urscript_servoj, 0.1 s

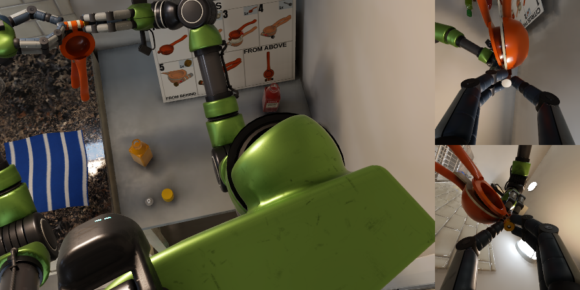R joints 22 17 100 66 -78 -98, 634 -196 481, 31 91 27, -68 1 73, 8, tips 0 -13 145, 12 12 146, -12 13 146. L joints -13 36 84 58 -63 -150, 651 -138 501, -24 -93 -26, 97 -26 2, 5, tips 0 13 145, 12 -7 146, -12 -10 146. Torso joints 819. Base. Camera 8 -57 1347, 26 -20 -94, -61 -79 0
servoj([0.3888, 0.2949, 1.7453, 1.1548, -1.3667, -1.7144]) # right
rq_move(238) # right
set_thumb([0.000, -0.013, 0.145]) # right
set_index([0.012, 0.012, 0.146]) # right
set_middle([-0.012, 0.013, 0.146]) # right
servoj([-0.2317, 0.6329, 1.4619, 1.0148, -1.1049, -2.6110]) # left
rq_move(244) # left
set_thumb([0.000, 0.013, 0.145]) # left
set_index([0.012, -0.007, 0.146]) # left
set_middle([-0.012, -0.010, 0.146]) # left
set_torso([0.819])
set_base([0.000, 0.000, 0.0000])

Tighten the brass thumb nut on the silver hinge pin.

servoj([0.3882, 0.2951, 1.7471, 1.1527, -1.3675, -1.7130]) # right
rq_move(255) # right
set_thumb([0.000, -0.002, 0.140]) # right
set_index([0.012, 0.005, 0.143]) # right
set_middle([-0.012, 0.003, 0.143]) # right
servoj([-0.2311, 0.6306, 1.4642, 1.0166, -1.1024, -2.6075]) # left
rq_move(255) # left
set_thumb([0.000, -0.005, 0.137]) # left
set_index([0.012, 0.005, 0.141]) # left
set_middle([-0.012, 0.009, 0.136]) # left
